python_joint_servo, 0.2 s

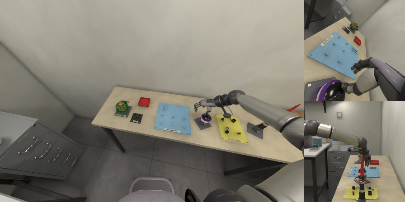R joints 121 68 39 85 -39 -50 -68, 504 -301 98, 1 1 -100, 52 86 1, 40, tips 17 13 104, 20 66 105, 5 66 105, -8 34 55. Torso joints 730. Base. Camera 128 0 621, 66 1 -75, 2 -100 0
arm.servo_j([2.111, 1.185, 0.689, 1.491, -0.689, -0.866, -1.191])
arm.gripper.move(0.040)
arm.move_thumb(0.017, 0.013, 0.104)
arm.move_index(0.020, 0.066, 0.105)
arm.move_middle(0.005, 0.066, 0.105)
arm.move_ring(-0.008, 0.034, 0.055)
torso.move(0.730)
base.move(0.000, 0.000, 0.000)

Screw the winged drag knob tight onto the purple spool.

arm.servo_j([2.084, 1.189, 0.705, 1.415, -0.653, -0.913, -1.261])
arm.gripper.move(0.038)
arm.move_thumb(0.012, 0.015, 0.104)
